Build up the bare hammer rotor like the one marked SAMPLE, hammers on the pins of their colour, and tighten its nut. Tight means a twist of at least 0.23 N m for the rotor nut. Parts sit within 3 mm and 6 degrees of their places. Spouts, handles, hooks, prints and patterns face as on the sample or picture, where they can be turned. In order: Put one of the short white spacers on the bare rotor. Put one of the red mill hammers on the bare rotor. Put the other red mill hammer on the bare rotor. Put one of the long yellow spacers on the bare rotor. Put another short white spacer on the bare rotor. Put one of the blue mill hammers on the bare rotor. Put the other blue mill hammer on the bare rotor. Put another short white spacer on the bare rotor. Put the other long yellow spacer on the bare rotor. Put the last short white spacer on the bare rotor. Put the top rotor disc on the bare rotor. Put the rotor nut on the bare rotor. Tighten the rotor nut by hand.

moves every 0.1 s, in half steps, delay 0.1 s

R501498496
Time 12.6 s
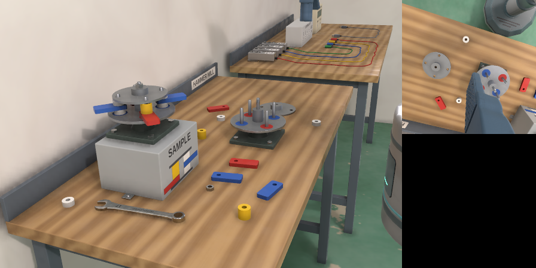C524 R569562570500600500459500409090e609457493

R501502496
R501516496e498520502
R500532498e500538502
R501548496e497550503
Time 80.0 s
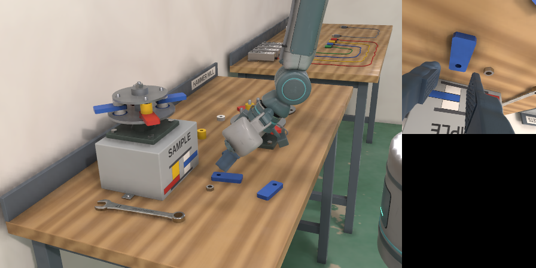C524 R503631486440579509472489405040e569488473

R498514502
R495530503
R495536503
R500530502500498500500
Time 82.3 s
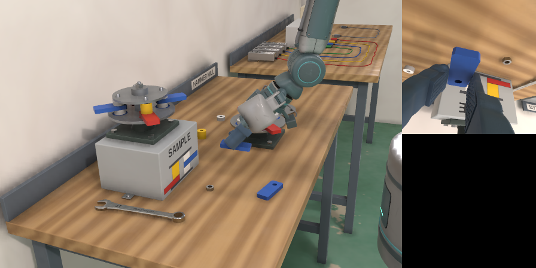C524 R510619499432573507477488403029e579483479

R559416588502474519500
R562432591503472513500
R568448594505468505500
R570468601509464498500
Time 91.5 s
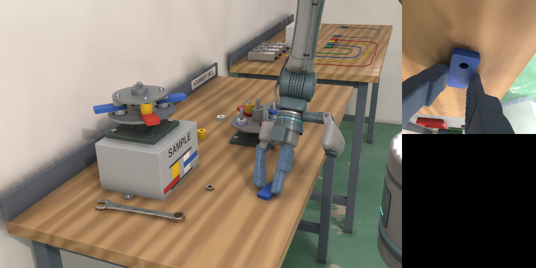C524 R532639467472581449579490440029e568494489

R502480502
R499458512502502502500
R492436537503510507500
R485426562504518511500
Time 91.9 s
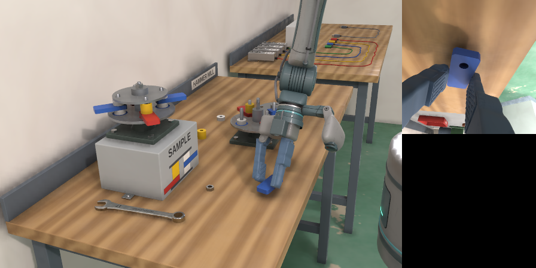C524 R531634469471582450578491439029e572491488

R478418585502524509500
R475416599501528506500
R473424609499530504500
R471434615498532502500
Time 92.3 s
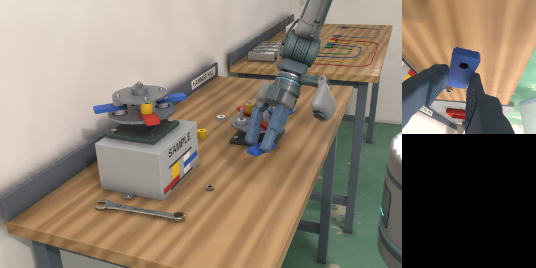C524 R528620484460580456569495428029e586482488

R470452620497532497500
R469466626497530495500
R468482628497528493500
R470492629495526493500
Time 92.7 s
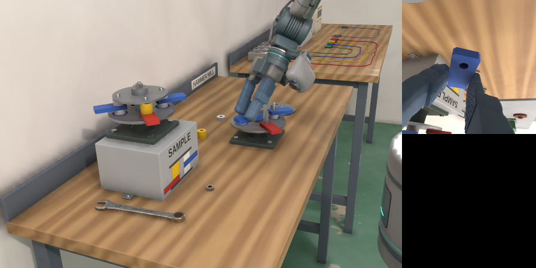C524 R522610508452580464552492415029e592481492

R472498621499522496500
R475500607502518498500
R482504574504512501500
R489510541
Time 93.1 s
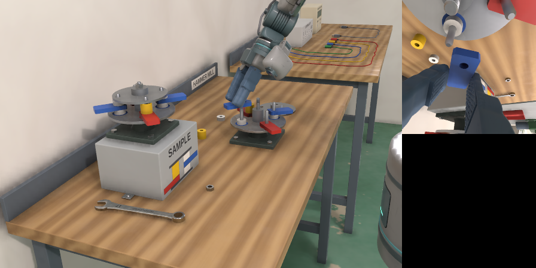C524 R515610536450581470536488408029e590487503

R495508513
hold
hold
hold
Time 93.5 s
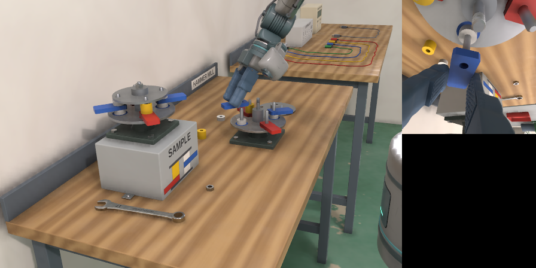C524 R514612539449581471535489407029e588489506

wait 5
R501498496
R501500496502498500500
R501504496
R501504496
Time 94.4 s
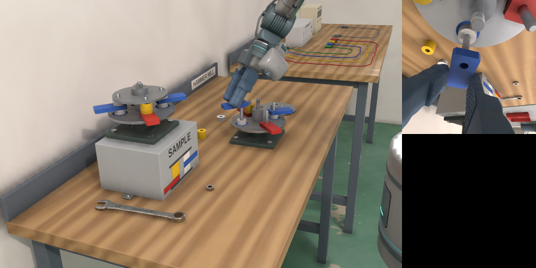C524 R514612539450581471536489407029e588489506

R501504496
R500506498
R502508498
R502510498
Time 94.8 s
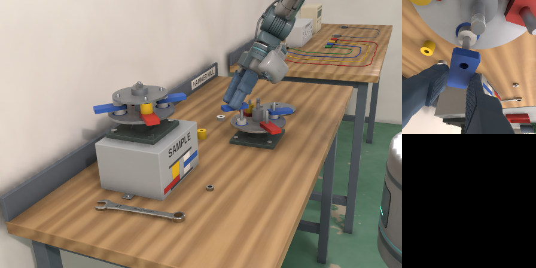C524 R514614539450582471536490407029e588490507

R502508498
R500508498
R500508498500500500500
R501508496
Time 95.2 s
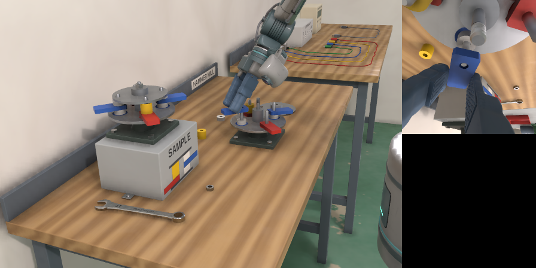C524 R514616539450581471536490407029e587491508

R503508497
R502508498
R500510498
R500508498
